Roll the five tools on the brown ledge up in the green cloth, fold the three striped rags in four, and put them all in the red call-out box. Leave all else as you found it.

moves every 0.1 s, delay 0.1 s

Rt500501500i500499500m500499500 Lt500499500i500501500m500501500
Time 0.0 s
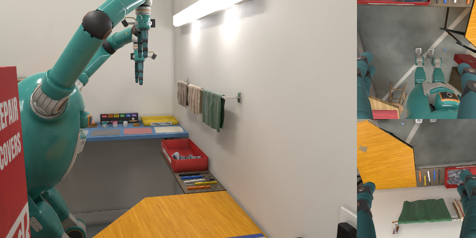C511 R467500592500600500483500598126t500425646i512574647m488574647e436478535 L454531669501600500517500401126t500575645i512426647m488426647e406489724

R501502499500498500500t500509500i500491500m500491500 L501501500500501499500t500491500i500509500m500509500
R503504497500495499500t500512500i500488500m500488500 L504502499499501498500t500488500i500512500m500512500
R505507494500491498500t500511499i500489499m500489499 L507504499499502496500t500489500i500511500m500511500
R507510492499488498500t500508499i500490499m500490499 L509505499498503495500t500492500i500511500m500511500
R509513490499485497500t500506500i500489500m500489500 L511506498498504494500t500494500i500511500m500511500
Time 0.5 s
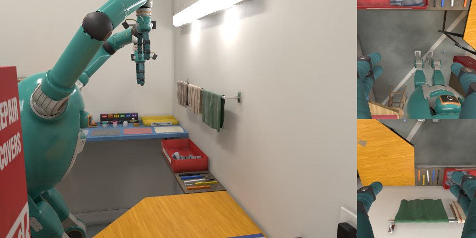C511 R468502590502600500473501596105t500438646i512560647m488560647e436479534 L456532668505600499514498401106t500562646i512439647m488439647e406489724

R511514489499483497500t500506500i500488500m500488500 L513507498498504492500t500494500i500511500m500511500
R511515488499482497500t500506500i500488500m500488500 L513508498497505492500t500494500i500511500m500511500
R510515488500482496500t500507500i500488500m500488500 L512508499497505492500t500493500i500511500m500511500
R510515489500482496500t500508500i500488500m500488500 L513508499497505492500t500492500i500511500m500511500
R510514489499482497500t500509500i500488500m500488500 L512507498498504492500t500492500i500511500m500511500
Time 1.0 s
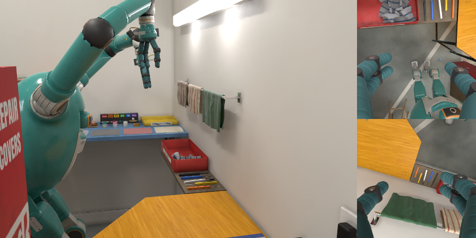C511 R474510584509600501444505582078t500448646i512543647m488543647e438485526 L463536667519598493505492400079t500552646i512456647m488456647e406492727

R511514489499482497500t500509500i500488500m500488500 L512508498498504492500t500491500i500512500m500512500
R511514489499482496500t500509500i500495500m500495500 L513508498497505492500t500491500i500511500m500511500
R511514490499482496500t500509500i500495500m500495500 L513507498497505492500t500491500i500505500m500505500
R510514491499483497500t500512500i500496500m500496500 L512507498497505492500t500489500i500504500m500504500
R510514491499483497500t500501500i500499500m500499500e497508487 L511508498497505492500t500489500
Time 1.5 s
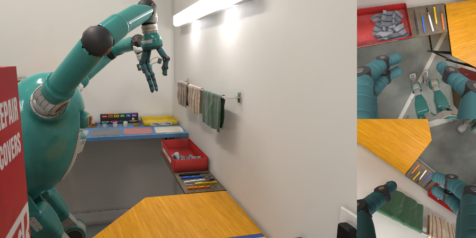C511 R480517579514599502422510561054t500460646i512531647m488531647e439491519 L470540666531594487496488401054t500540646i512470647m488470647e406496731

R510513491500482496500t500507499i500493499m500493499 L511508498498504492500t500494499i500507499m500507499
R510513491500482496500t500505500i500499500m500499500 L511507498498504492500t500496499i500501499m500501499
R511514491499482497500t500505500 L512507498497505493500
R511513493499482497500t500504500i500498500m500498500 L511507498497505492500i500498500m500498500
R510512493499482496500t500501500i500501500m500501500 L511507499497505492500
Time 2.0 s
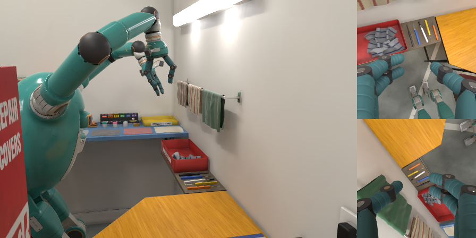C511 R485525574519598506407516532040t500470645i512527646m488527646e438496512 L476543665542588480485485402040t500530645i512473646m488473646e405500734

R509511493499482496500 L510506499497504492500
R510511494500482497500 L510507498497504492500e496504504
R510512496500482497500 L510507497498505492500
R510511496499482496500 L510506498498505492500
R510510496498483494500e496504493 L510506498497504493500
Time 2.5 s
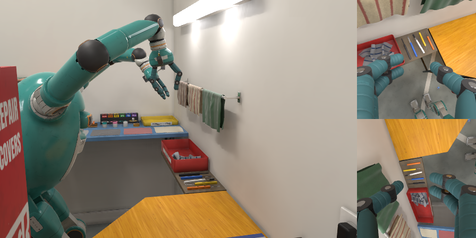C511 R492532571523597513403523495040t500471645i512528646m488528646e438502508 L483547663554579471473483405040t500530645i512472646m488472646e403503737

R509511497497485491500 L509507498498503494500
R508511498497487488500 L509506498498503495500
R509511497497487487500 L509506498498503495500
R509510497497487488500 L510506498499503495500
R509511497497487488500 L509507498499503495500
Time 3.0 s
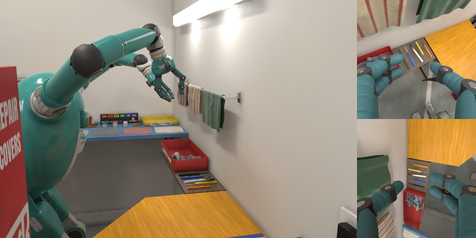C511 R497537569537592515414540467040t500471645i512528647m488528647e435505503 L488550662560572464465483408040t500530645i512472646m488472646e404507738

R509510497497488487500 L509506498498503495500
R509510498496488487500 L509505498498503495500
R506507499497490491500 L507504498
R503504499
L500500500500500499500
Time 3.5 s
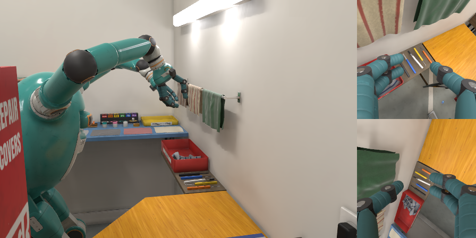C511 R501542568551584519432553448040t500471645i512528647m488528647e431509498 L493553661563566460460484410040t500530645i512472646m488472646e405509739

hold
hold
R500501500500499499500 L501501500
R504504499499495494500 L505503499499501498500
R508508498497490490500 L508505498498502496500
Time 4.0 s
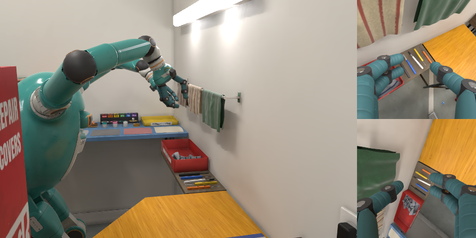C511 R502542568552583520434554447040t500471645i512528647m488528647e431510497 L493553661564565459459484410040t500530645i512472646m488472646e405510739

R509511497496487488500 L509505498498503495500
R509511497497486487500 L509505498499503495500
R509510497497487487500 L509505497499503495500
R509510497497487488500 L508506497498503495500
R509510498496487488500 L508506498498503495500
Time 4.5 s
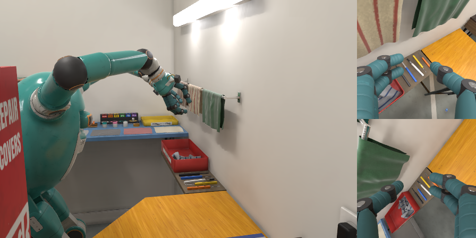C511 R507547567564571528462561431040t500471645i512528647m488528647e425514492 L498556659567558454453486413040t500530645i512472646m488472646e407513739

R509509498496487487500 L509506498498503495500
R510509498497487487500 L509505497499503495500
R510510498497487488500 L508505497499503496500
R510510498497487488500 L508505498498503495500
R510509498497487487500 L508506499498503495500
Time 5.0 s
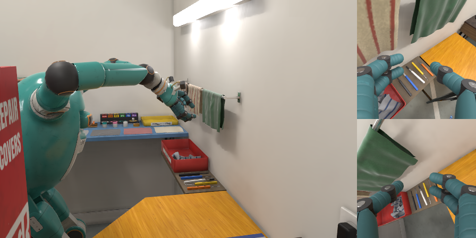C511 R512552566571558541495561421040t500471645i512528647m488528647e421517489 L503559658569551449447487416040t500530645i512472646m488472646e410517739

R510509498497487487500 L508505498498503495500
R510508498497487488500 L508505497498503495500
R509509498496487488500 L508505497498502495500
R509509498496487488500 L507505498499502496500
R508507499497489490500 L505504499499502496500
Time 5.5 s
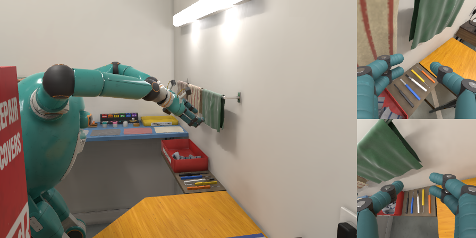C511 R518557566571545555529552420040t500471645i512528647m488528647e419519487 L507561656570543443442490420040t500530645i512472646m488472646e412522739

R507505499498492492500 L504503499499502497500
R505504500498493493500 L504503499499502497500
R506504500498493493500 L504502498499502497500
R506505499498493493500 L504503499499501498500
R506505499498493492500 L504502499499501498500
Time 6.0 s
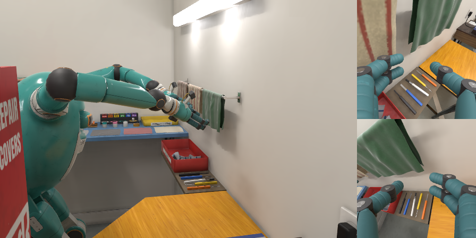C511 R521560566567537564548544424040t500471645i512528647m488528647e422521488 L509563655571538440438492422040t500530645i512472646m488472646e414525739

R505505500498492492500 L504502499499502497500
R507505500498491491500 L505503498499502496500
R509506500497489489500 L506505497499502496500
R510507500496487488500 L506505497498503495500
R511506500497487487500 L506504498498503495500
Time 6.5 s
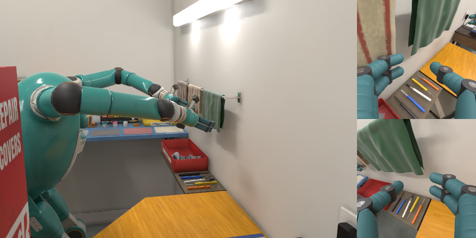C511 R525562566561530574567530432040t500471645i512528647m488528647e425531487 L512565654571532437435495424040t500530645i512472646m488472646e416529738

R511506500497487487500 L506504498498503495500
R510507501496487487500 L506503497498503495500
R510506501496488488500e514529509 L506504498499503495500
R509505501497489489500e514530511 L505504499499502496500
R507504501498491491500e513524511 L503503498499502497500
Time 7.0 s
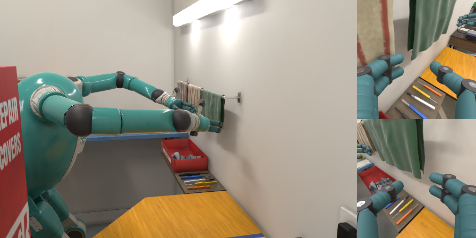C511 R530565566548522585586508450040t500471645i512528647m488528647e432547490 L515567653569524432430499428040t500530645i512472646m488472646e418535738

R505502501498493494500e510515509 L503501498499501497500
R503503500499496497500
hold
hold
hold
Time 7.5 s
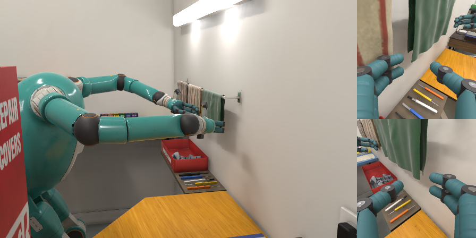C511 R532566566542520589591500458040t500471645i512528647m488528647e436554494 L516567652569521431429500429040t500530645i512472646m488472646e419538737

hold
hold
R502502507 L503503496500501500500
R503504513e506511507 L506505491
R504505515e506515508 L507505488
R504505514e505513508 L507504489
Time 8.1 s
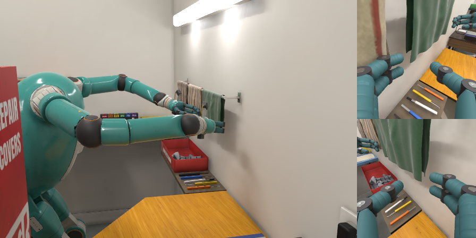C511 R533567570541521589591500458040t500471645i512528647m488528647e437556496 L518568650569521430429500430040t500530645i512472646m488472646e421539736

R503505515e506509507 L507506490
R503504515499500499500e506505507 L507504489
R503506515499500500500 L507506489
R504503514 L507503490
R502504509 L504504494
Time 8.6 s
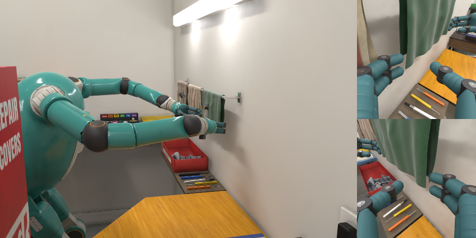C511 R535570578542521588590500457040t500471645i512528647m488528647e441561500 L522571644569521430429500430040t500530645i512472646m488472646e425543731

hold
hold
hold
hold
hold
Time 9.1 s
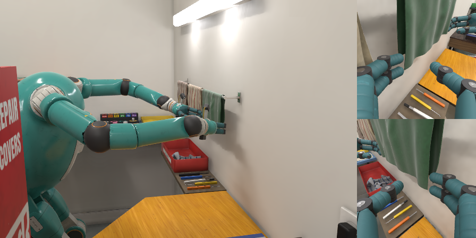C511 R535571579542521588590500457040t500471645i512528647m488528647e442562501 L522571643569521430429500430040t500530645i512472646m488472646e426544730

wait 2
R500500501 L501500499
R501500502 L502500498
R502500504 L503500496
R502500505 L503500496
R502500506 L504500495
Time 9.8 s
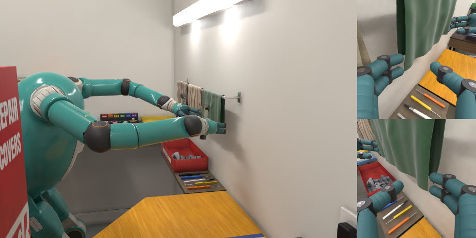C511 R536571580542521588590500457040t500471645i512528647m488528647e442562501 L523571642569521430429500430040t500530645i512472646m488472646e427545729

R502500507 L504499495
R502500507 L504499494
R502499507 L504499494
R502500506 L504499494
R502500506 L504499496
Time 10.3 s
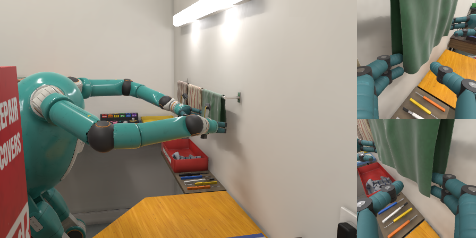C511 R537570584542521588590500457040t500471645i512528647m488528647e444562503 L525571639569521430429500430040t500530645i512472646m488472646e429545727

R501500505 L503500497
R501499503 L502500497
hold
hold
hold
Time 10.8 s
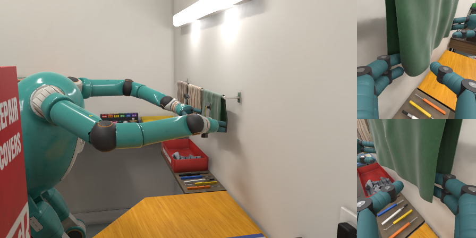C511 R538570586542521588590500457040t500471645i512528647m488528647e445562504 L527571637569521430429500430040t500530645i512472646m488472646e431545725

L501500502
L501499504
L502499506
L502500506
L504500504499499500500
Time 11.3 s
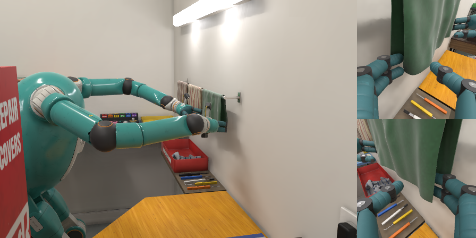C511 R538570586542521588590500457040t500471645i512528647m488528647e445562504 L527571639569521430429500430040t500530645i512472646m488472646e431543725

L505501502
L505502499
R500500500 L505501497
L504503496
L503502497
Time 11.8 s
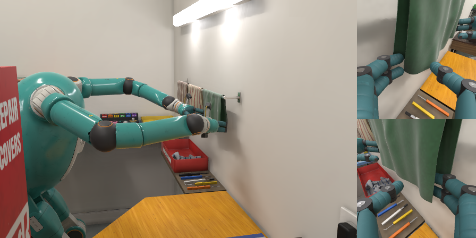C511 R538570586542521588590500457040t500471645i512528647m488528647e445562504 L530571639569520431429499429040t500530645i512472646m488472646e432543724

L502501499
hold
hold
hold
hold
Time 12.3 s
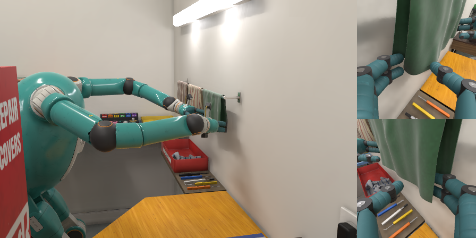C511 R538570586542521588590500457040t500471645i512528647m488528647e445562504 L530572638569520431429499429040t500530645i512472646m488472646e432543723

L497500502
L493499505
L492499507501500500500
L492498506
L493498505
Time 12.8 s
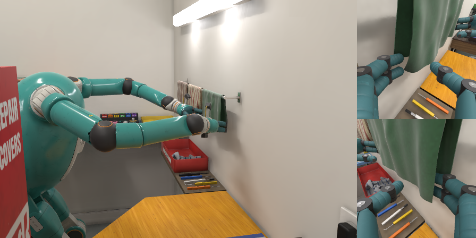C511 R538570586542521588590500457040t500471645i512528647m488528647e445562504 L528571640569521431429500429040t500530645i512472646m488472646e431543725

L493499506500501500500
L492499506
L492499506
hold
hold
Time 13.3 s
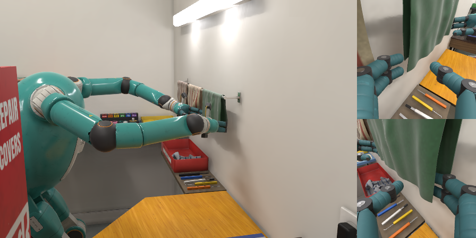C511 R538570586542521588590500457040t500471645i512528647m488528647e445562504 L524571644569521430429500430040t500530645i512472646m488472646e427542729

hold
L500500500
hold
hold
hold
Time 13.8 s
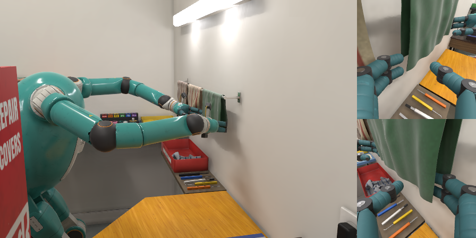C511 R538570586542521588590500457040t500471645i512528647m488528647e445562504 L524571643569521430429500430040t500530645i512472646m488472646e427542729

hold
hold
L500500500501500500500
hold
L500501500501500499500
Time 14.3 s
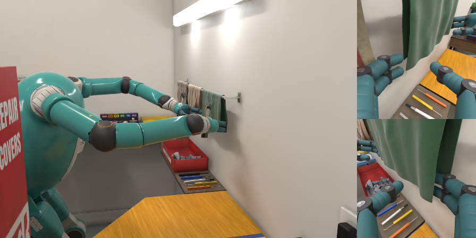C511 R538570586542521588590500457040t500471645i512528647m488528647e445562504 L524571643569521430429500430040t500530645i512472646m488472646e427542729

L500501500501501498500
L500501500501501499500
L500501500502500499500
L500501500502500498500
L500501500
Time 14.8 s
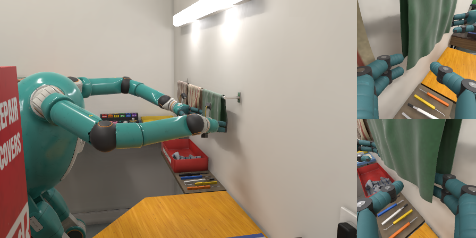C511 R538570586542521588590500457040t500471645i512528647m488528647e445562504 L524571643569522431428504430040t500530645i512472646m488472646e427542729

L500501501501501499500
L500501500501501499500
L500501500502500498500
hold
L500501500501500499500
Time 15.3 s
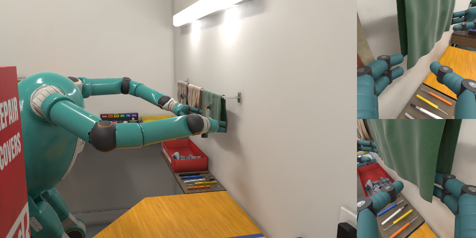C511 R538570586542521588590500457040t500471645i512528647m488528647e445562504 L524572644569521431428508431040t500530645i512472646m488472646e427543729

L500500500501501498500
L500501500502501498500
hold
L501501500501500499500
L500501500501500499500
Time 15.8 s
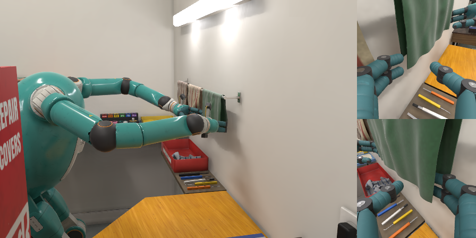C511 R538570586542521588590500457040t500471645i512528647m488528647e445562504 L524572644569521431428512432040t500530645i512472646m488472646e427543729

L500501500502501498500
hold
L500501500501500499500
L500501500501500499500
L500501500502501498500
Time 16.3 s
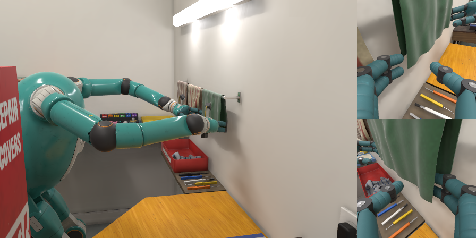C511 R538570586542521588590500457040t500471645i512528647m488528647e445562504 L524573644569521431428515433040t500530645i512472646m488472646e427544729

hold
L501501500501500499500
L501501500501500499500
L500501500502500498500
hold
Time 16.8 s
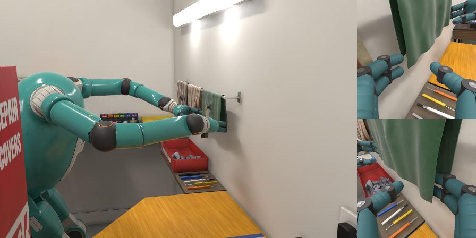C511 R538570586542521588590500457040t500471645i512528647m488528647e445562504 L524573644569521431427519434040t500530645i512472646m488472646e427544729

L500501500501501499500
L500500500501501499500
L501500500502500498500
hold
L500501500501501499500
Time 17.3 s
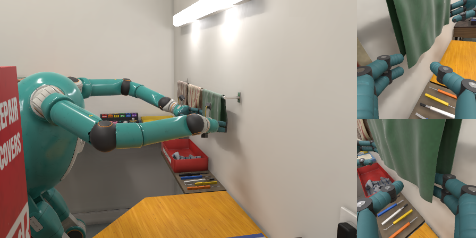C511 R538570586542521588590500457040t500471645i512528647m488528647e445562504 L524573644569521431428523435040t500530645i512472646m488472646e427544729

L500501501501501499500
L500500501502500498500
L500500500502500498500
hold
L501501500501501499500
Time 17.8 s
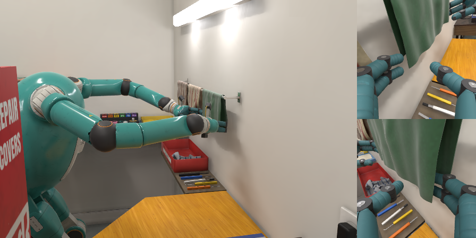C511 R538570586542521588590500457040t500471645i512528647m488528647e445562504 L524574644569521431428527436040t500530645i512472646m488472646e427545729

hold
L500500500501500499500
hold
hold
hold
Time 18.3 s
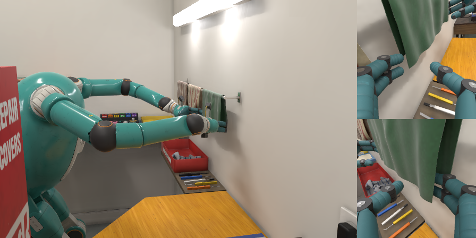C511 R538570586542521588590500457040t500471645i512528647m488528647e445562504 L524574644569521431428529437040t500530645i512472646m488472646e427544729

L501500500501500499500
hold
L500500500501501499500
L500500500502501499500
L501500501502500498500
hold
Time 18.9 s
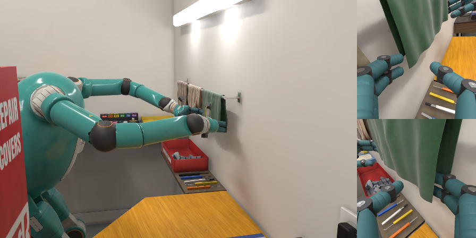C511 R538570586542521588590500457040t500471645i512528647m488528647e445562504 L525574644569522431428531438040t500530645i512472646m488472646e427544729

L500501499
L500500497
L501500495
L502500494
L502500493
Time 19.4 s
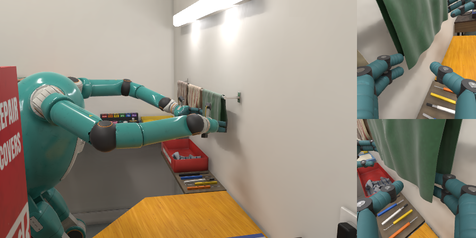C511 R538570586542521588590500457040t500471645i512528647m488528647e445562504 L525574643569521431428533438040t500530645i512472646m488472646e428545728

L502500493
L501500494
L501499495
L501500497
L501500498499500501500
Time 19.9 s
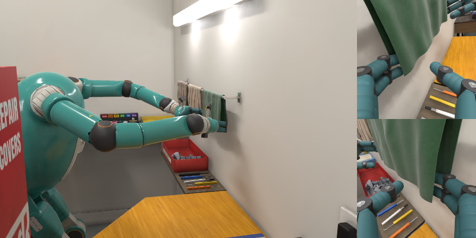C511 R538570586542521588590500457040t500471645i512528647m488528647e445562504 L526574640569521431428533438040t500530645i512472646m488472646e429547726

L500500498
L500499498498500501500
L500500498498500502500
L501500498499499502500
L501499498499499501500
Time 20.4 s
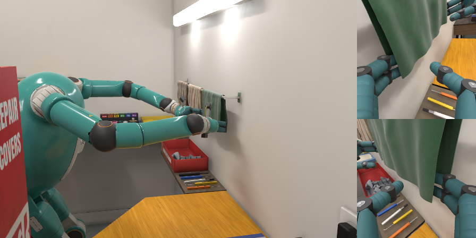C511 R538570586542521588590500457040t500471645i512528647m488528647e445562504 L526574638569521430428529438040t500530645i512472646m488472646e430546726

L500500498498500501500
L500500499498500502500
L501500499
L501499499499499501500
L500499499499499501500
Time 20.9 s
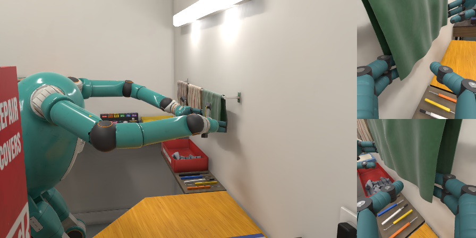C511 R538570586542521588590500457040t500471645i512528647m488528647e445562504 L526574638569521430427526436040t500530645i512472646m488472646e430546725

L500500499499499502500
L501499499498500502500
L501499499498500501500
L500500499499499501500
L500500499499499502500
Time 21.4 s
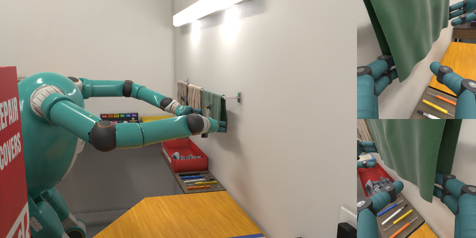C511 R538570586542521588590500457040t500471645i512528647m488528647e445562504 L527573637569521431427522435040t500530645i512472646m488472646e431547725

L500499499
L500498499498500501500
L500499499498500501500
L501499500499500501500
L500499500499499502500
